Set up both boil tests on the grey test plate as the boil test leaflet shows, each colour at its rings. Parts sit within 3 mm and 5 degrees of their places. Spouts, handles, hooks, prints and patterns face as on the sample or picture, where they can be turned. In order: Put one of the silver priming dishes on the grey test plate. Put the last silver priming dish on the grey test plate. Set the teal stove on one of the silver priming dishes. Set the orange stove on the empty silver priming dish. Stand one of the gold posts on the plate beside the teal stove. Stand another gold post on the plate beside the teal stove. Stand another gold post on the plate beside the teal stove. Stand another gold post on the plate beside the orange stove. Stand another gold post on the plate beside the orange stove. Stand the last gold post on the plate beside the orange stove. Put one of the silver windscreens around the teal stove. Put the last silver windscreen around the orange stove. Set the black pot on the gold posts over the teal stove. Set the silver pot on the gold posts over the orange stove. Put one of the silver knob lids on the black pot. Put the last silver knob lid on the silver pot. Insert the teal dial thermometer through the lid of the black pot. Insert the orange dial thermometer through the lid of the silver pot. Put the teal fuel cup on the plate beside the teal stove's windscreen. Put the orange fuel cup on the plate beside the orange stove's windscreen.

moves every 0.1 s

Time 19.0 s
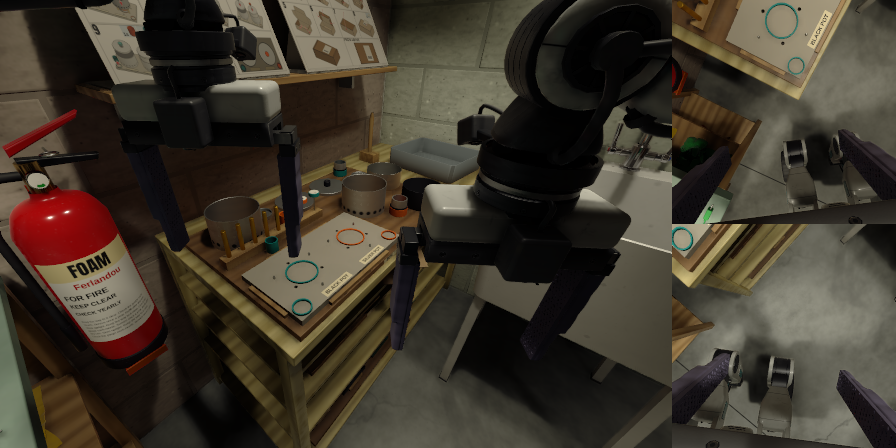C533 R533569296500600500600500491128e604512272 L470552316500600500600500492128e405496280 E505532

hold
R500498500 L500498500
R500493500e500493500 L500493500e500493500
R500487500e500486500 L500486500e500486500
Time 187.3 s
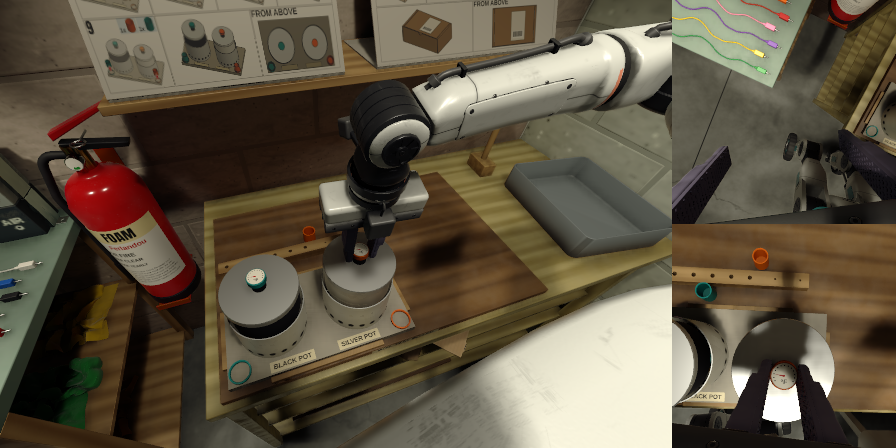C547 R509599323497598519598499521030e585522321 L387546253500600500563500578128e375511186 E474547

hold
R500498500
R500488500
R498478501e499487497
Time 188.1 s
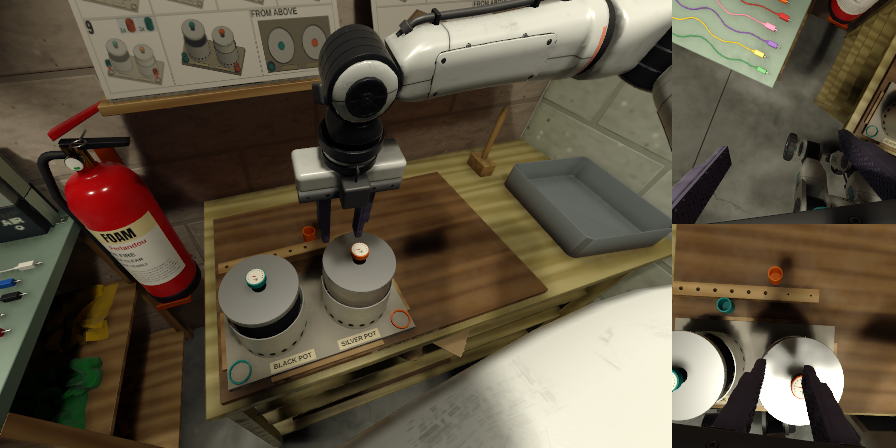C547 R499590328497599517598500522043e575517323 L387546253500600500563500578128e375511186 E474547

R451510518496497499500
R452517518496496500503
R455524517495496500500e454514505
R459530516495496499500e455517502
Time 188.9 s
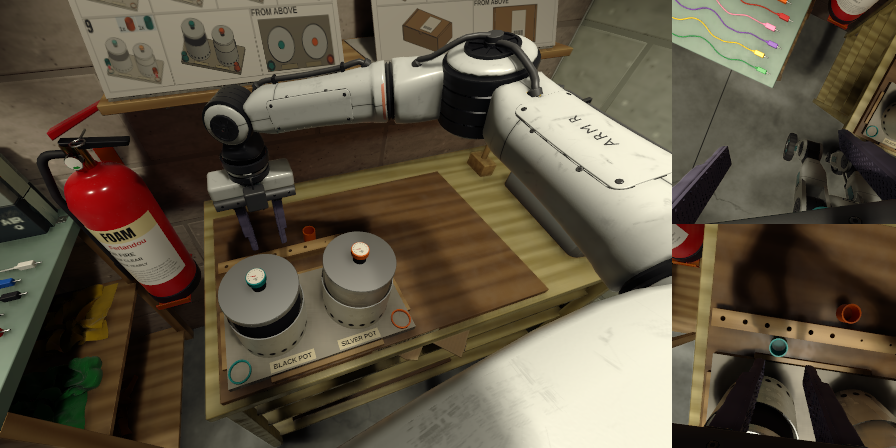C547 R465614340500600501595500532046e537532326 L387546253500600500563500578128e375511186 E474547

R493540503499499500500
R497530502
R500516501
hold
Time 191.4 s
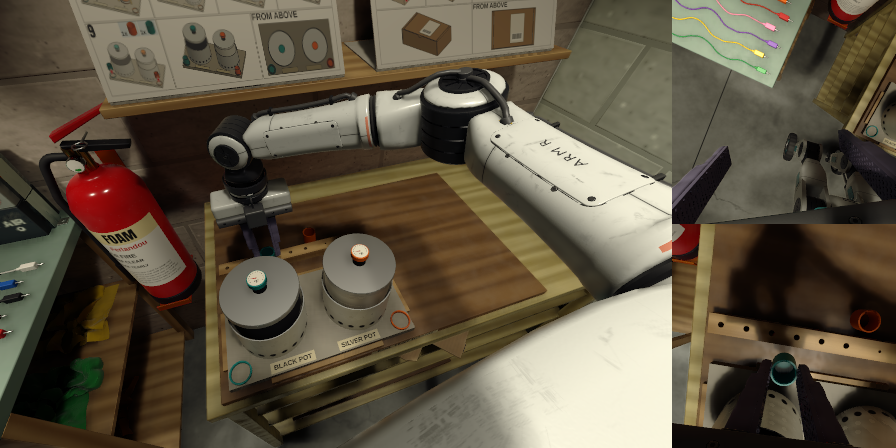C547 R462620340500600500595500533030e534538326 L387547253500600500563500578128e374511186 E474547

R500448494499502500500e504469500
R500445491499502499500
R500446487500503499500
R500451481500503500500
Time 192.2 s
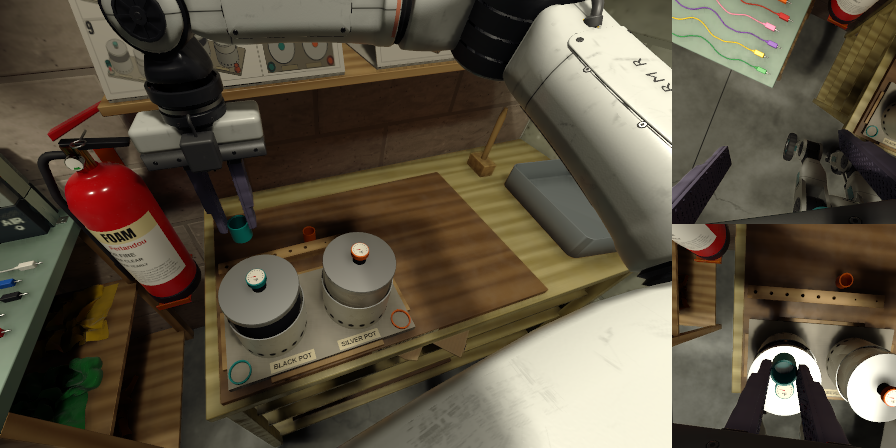C547 R462578320500600501597500523030e537514323 L387546253500600500563500578128e375511186 E474547

R498490448499504500500
R497502447499505500500e490492494
R496512448499505500500e486494493
R497524452499504500500
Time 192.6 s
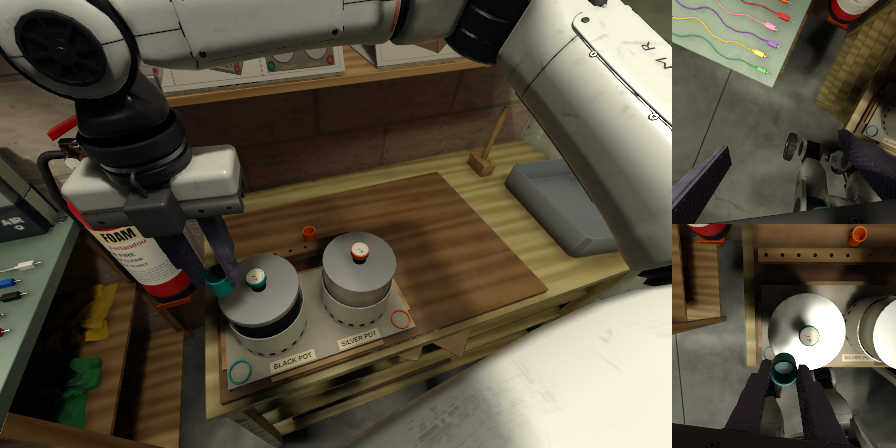C547 R461581296500600501599500516030e533509320 L387546253500600500563500578128e375511186 E474547

R496534459499504500500
R496543469499504500500
R495549478499503501500
R495552489500503501500e483523499
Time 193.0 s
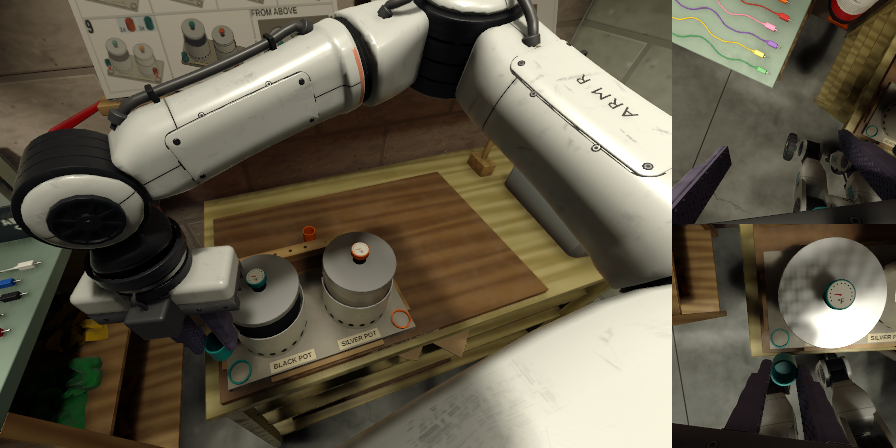C547 R459601284500600500599500511030e524516319 L387546253500600500563500578128e375511186 E474547

R495553497500503500500e485524499
R495551503e489526500
R496547507500501501500
R497536508
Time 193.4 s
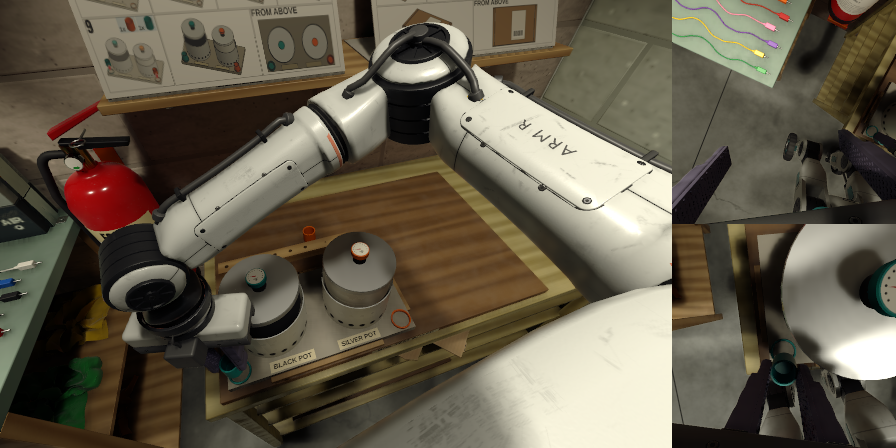C547 R457622285500600500600500508030e519527319 L387546253500600500563500578128e375511186 E474547

R498525506
R499513503
hold
hold
hold
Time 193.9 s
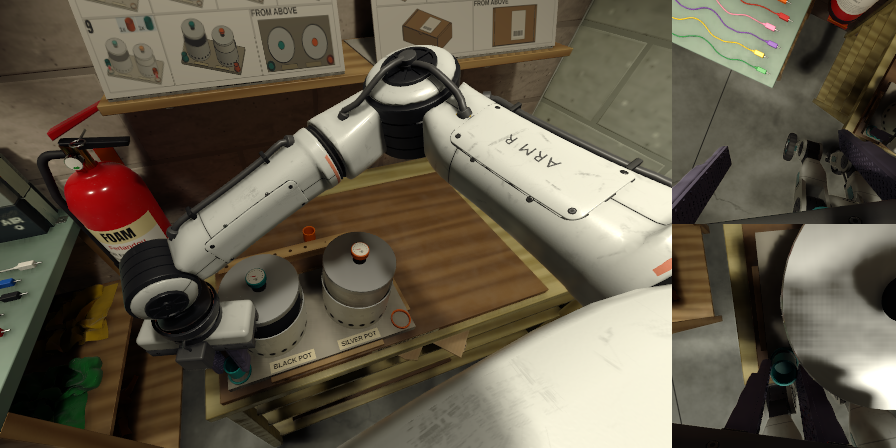C547 R456627286500600500600500508030e518532319 L387546253500600500563500578128e375511186 E474547

R500504500
R500508500
R500509500
R500507500
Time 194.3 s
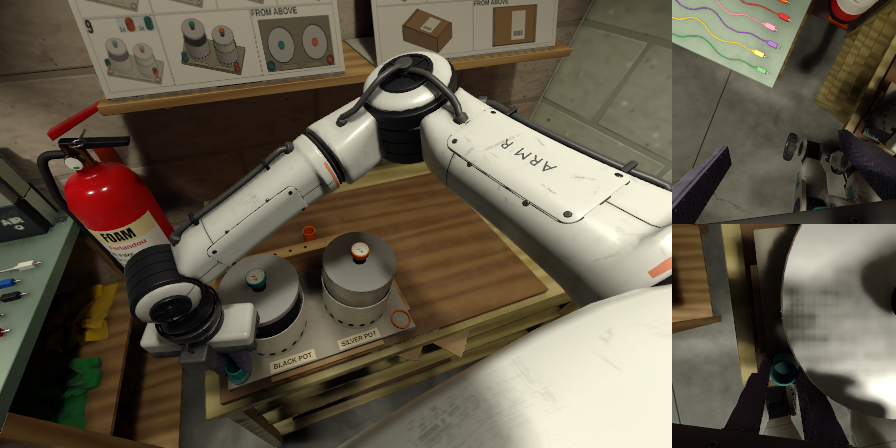C547 R456630287500600500600500508030e518534319 L387546253500600500563500578128e375511186 E474547

hold
R500501500
hold
hold
R500500500500500500515
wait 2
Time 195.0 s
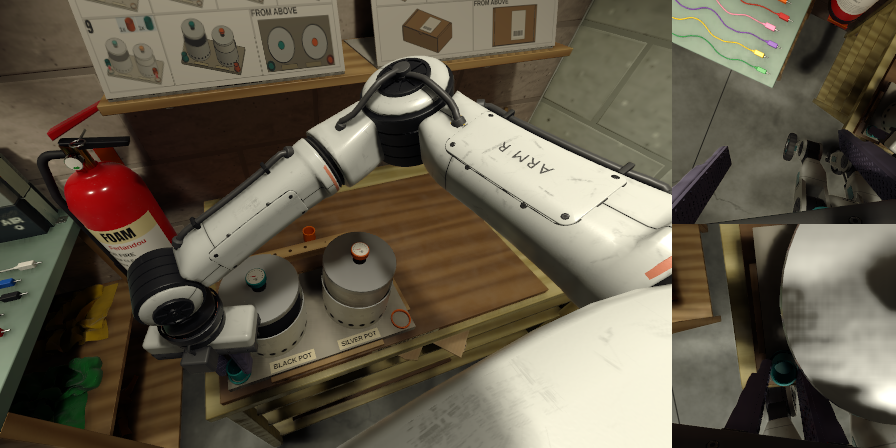C547 R456631286500600500600500508034e518534319 L387546253500600500563500578128e375511186 E474547

hold
hold
hold
R500497500
R500490500
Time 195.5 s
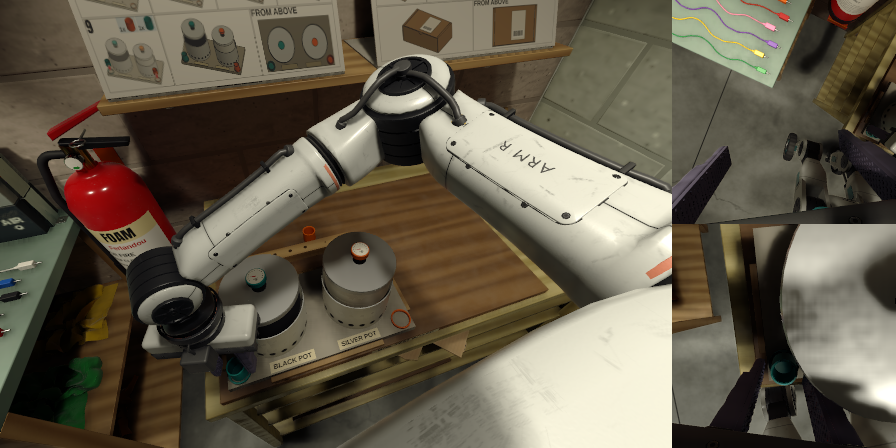C547 R456630286500600500600500508045e518534319 L387546253500600500563500578128e375511186 E474547

R501480498
R502471496e503481500
R503462495e506473500
R504455495501499500500
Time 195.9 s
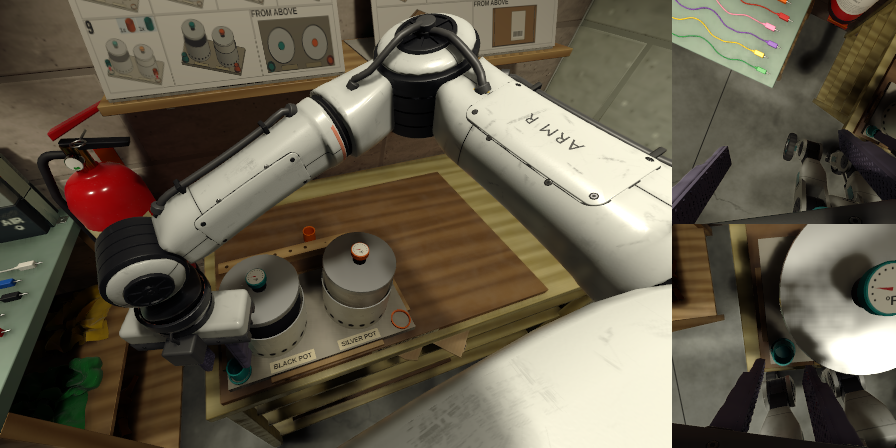C547 R457615285500600500600500508045e520526319 L387546253500600500563500578128e375511186 E474547

R505451497501498500500
R507450501501498499500
R509452509501498499500
R511456519502497500500
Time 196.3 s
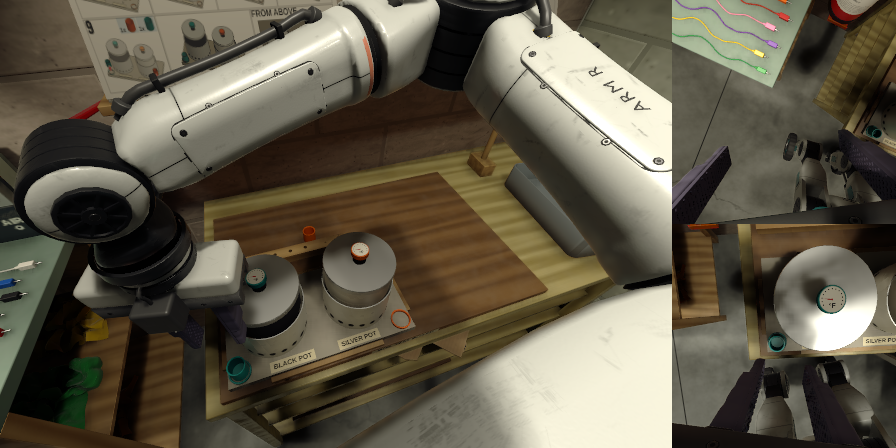C547 R461594287499600503599500512045e526514319 L387546253500600500563500578128e375511186 E474547

R513465530502496500500
R515478540502496500500e529490506
R515490546503496500500
R514499549503496500500
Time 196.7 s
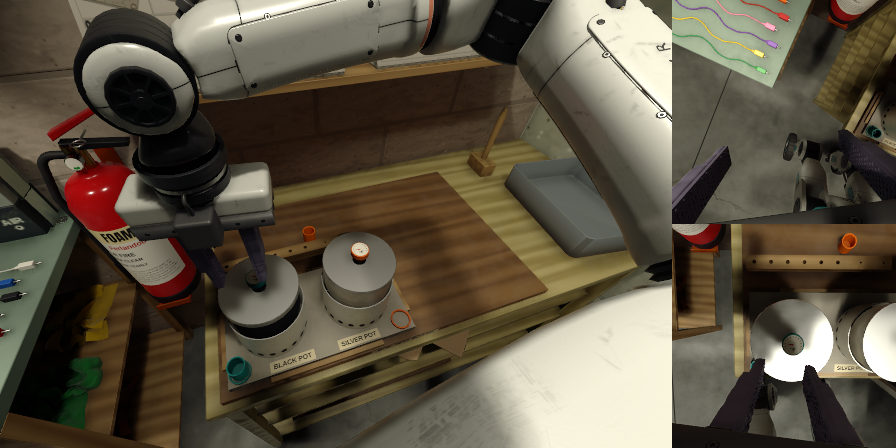C547 R467585305498600506598501518045e538510322 L387546253500600500563500578128e375511186 E474547

R513507549503496500500
R513512549503496500500
R512516548503496500500
R511518548503496501500
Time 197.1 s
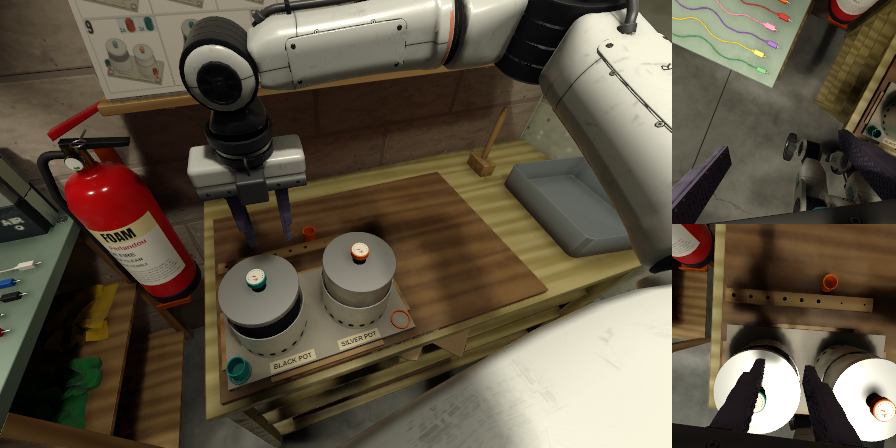C547 R473591327497599510597500524045e548516325 L387546253500600500563500578128e375511186 E474547

R511521547503497501500e514511504
R511522546503497500500
R510524544503496500500
R509527542503497501500
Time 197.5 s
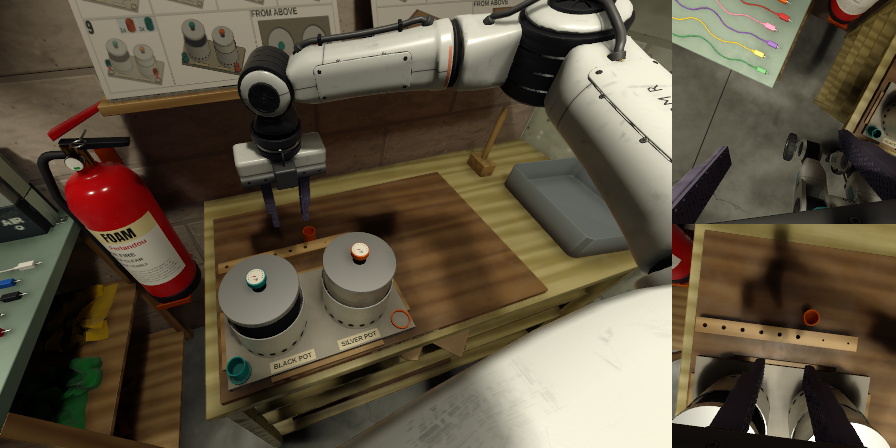C547 R478601347496599513596500530045e553522327 L387546253500600500563500578128e375511186 E474547

R509529541503497501500
R508532539
R507535534502498501500
R506538527e498518501
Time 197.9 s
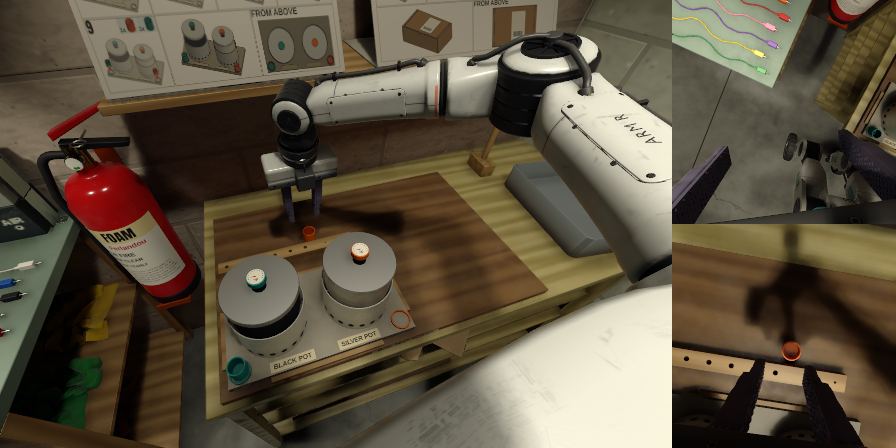C547 R481616363495599515595500533045e554531328 L387546253500600500563500578128e375511186 E474547

R504535519
R501529510
R500519504
R500508501501499500500
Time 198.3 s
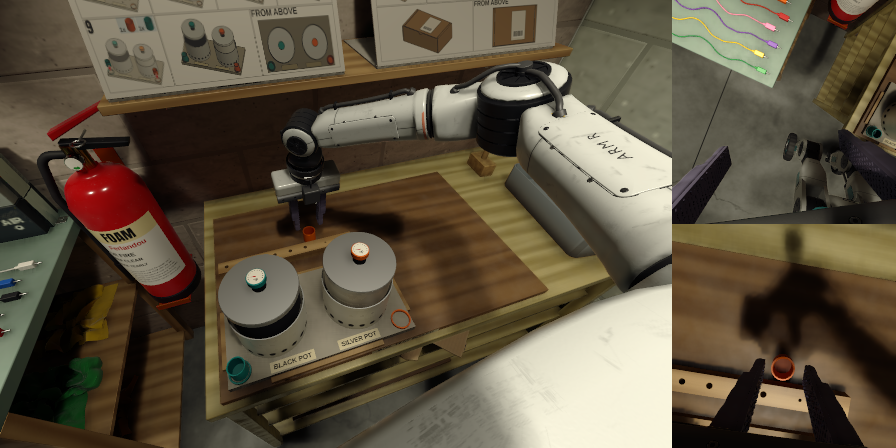C547 R482627367494599516594500533045e552538329 L387546253500600500563500578128e375511186 E474547

hold
hold
hold
R500506499
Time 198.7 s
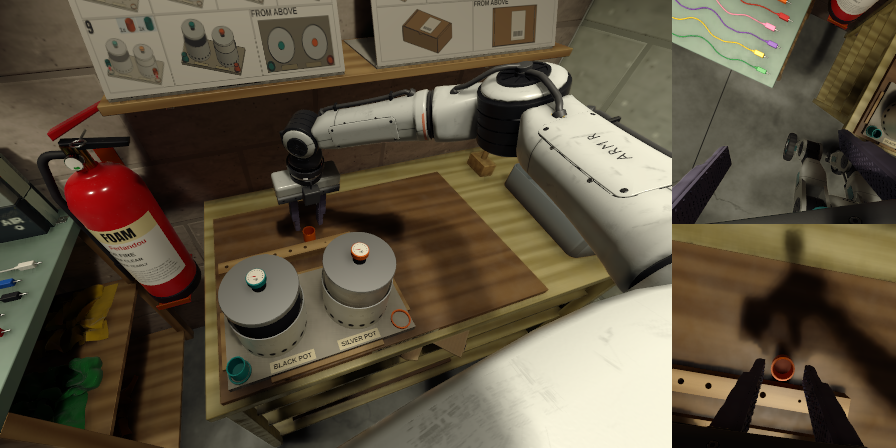C547 R482628367494599516594500534045e552538329 L387546253500600500563500578128e375511186 E474547

R500513498
R500518499
R499518500
R500515499
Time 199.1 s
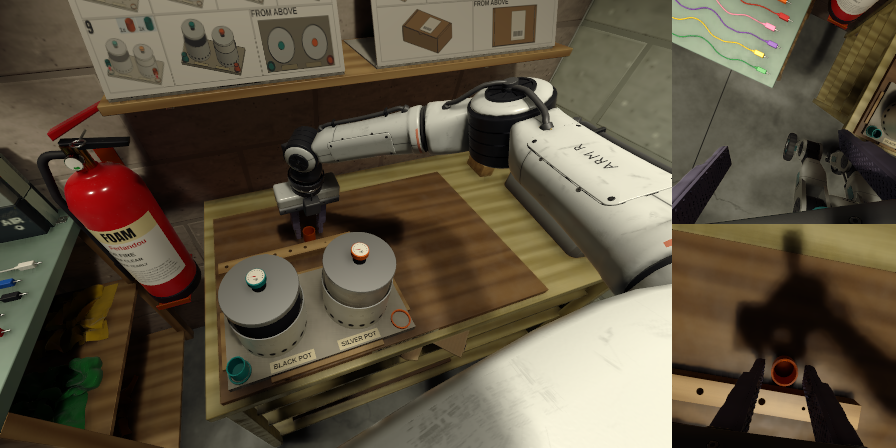C547 R482635367495599516594500534045e551542328 L387546253500600500563500578128e375511186 E474547

R500509500
R500504501
hold
hold
R500500499500500500480
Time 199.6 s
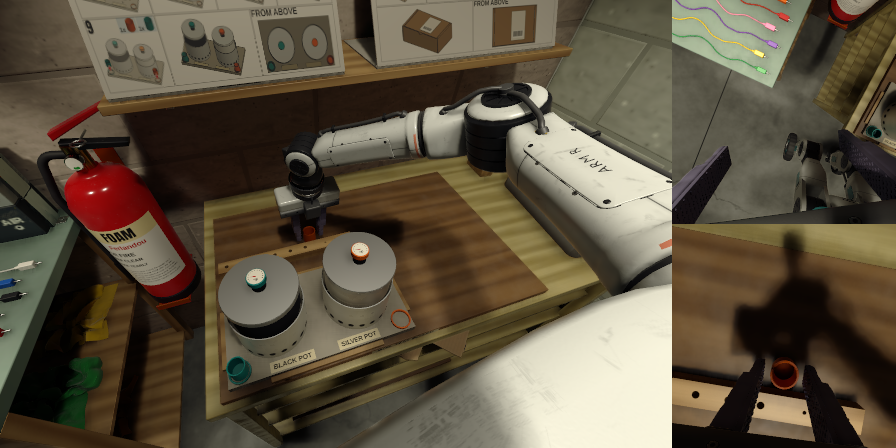C547 R482637367494599516594500534045e550543328 L387546253500600500563500578128e375511186 E474547

hold
hold
hold
hold
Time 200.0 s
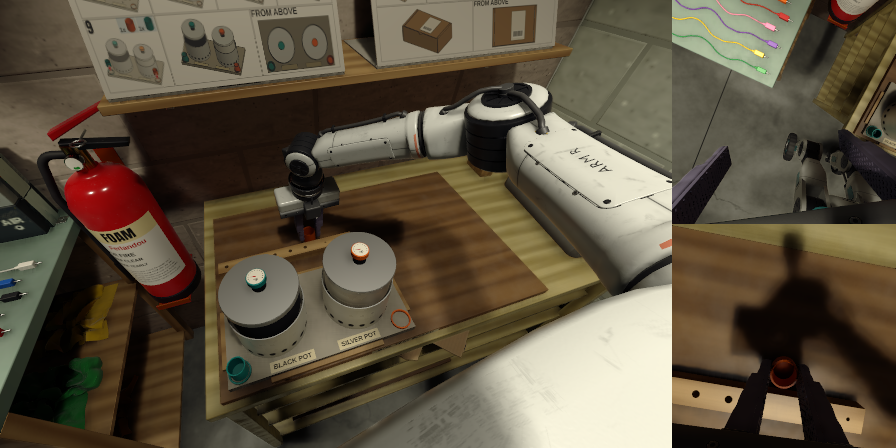C547 R482637367494599516594500534030e550543328 L387546253500600500563500578128e375511186 E474547

hold
R500499500
R500491500
R502482501e504486501
R510473502
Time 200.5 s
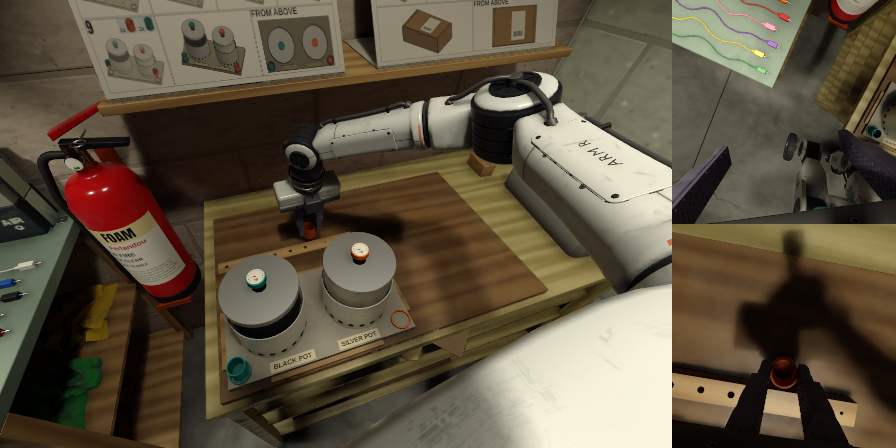C547 R483631367494598517594500534030e551540329 L387546253500600500563500578128e375511186 E474547

R520468501500498500500
R530466497500495500500
R538467492499493500500
R542471486499490500500
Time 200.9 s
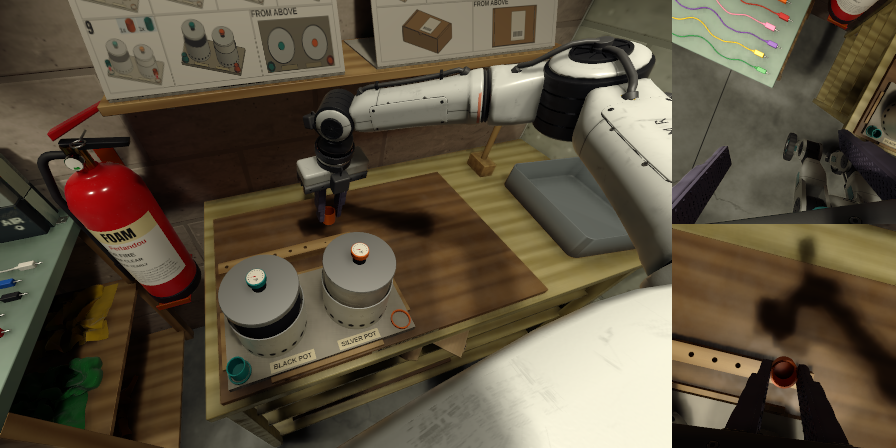C547 R497617365492598516591500541030e567532328 L387546253500600500563500578128e375511186 E474547

R543476481499488500500
R544480478499486499500e549490483
R544483475499485499500e548492479
R543488471500484499500
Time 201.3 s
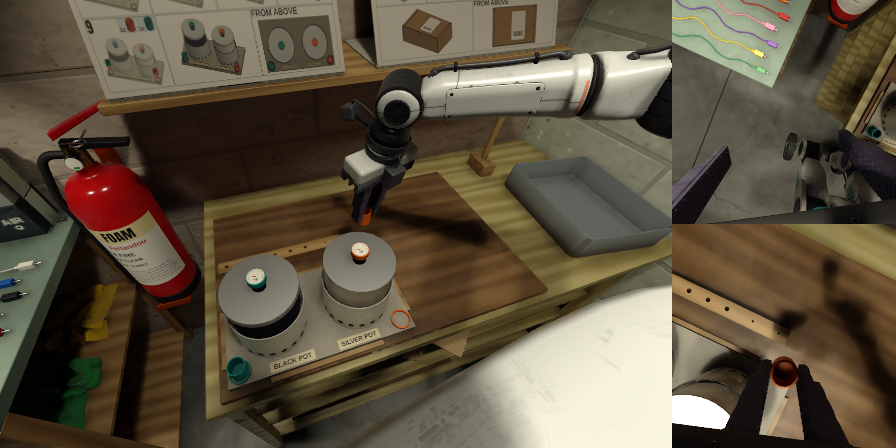C547 R517608355489598514580500560030e590528320 L387546253500600500563500578128e375511186 E474547

R542492468500483499500
R540497465499483499500
R537503461499484499500
R531510458499485499500
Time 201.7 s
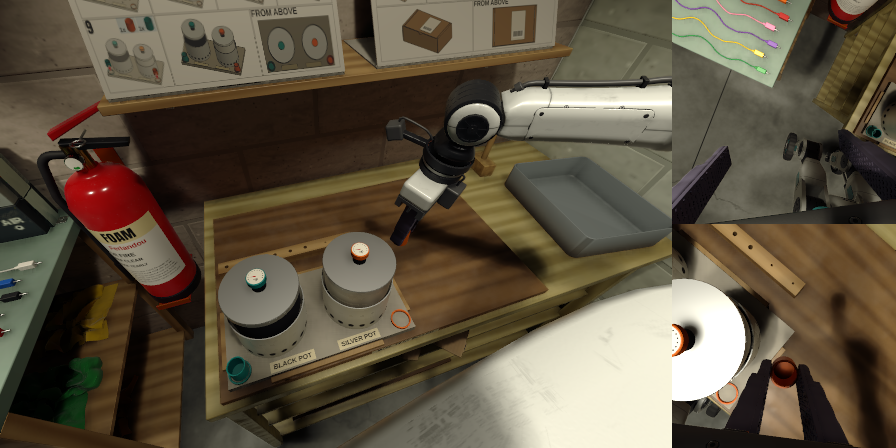C547 R533607338486598512563499578030e610532306 L387546253500600500563500578128e375511186 E474547

R523517455499485500500
R512526456499487500500
R501532459499489499500
R491533464499492500500
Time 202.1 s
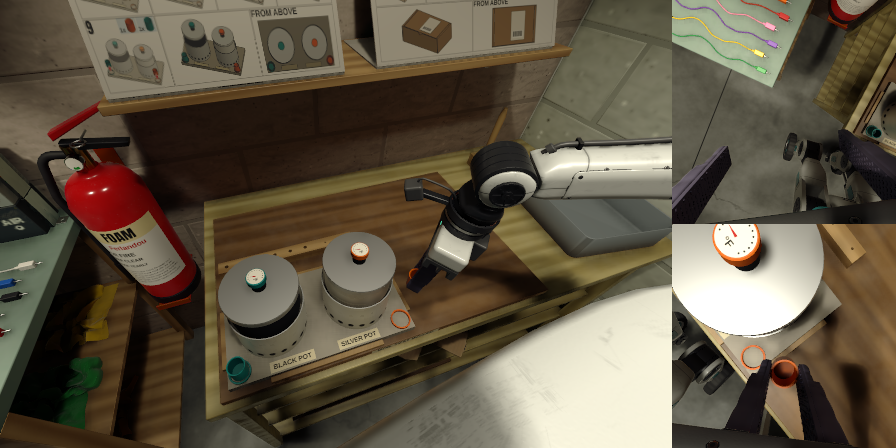C547 R537619319485599508547500588030e619537296 L387546253500600500563500578128e375511186 E474547

R486531470500495500500
R486525478500497500500e487501519
R488518486e487500516
R494509494e494500508
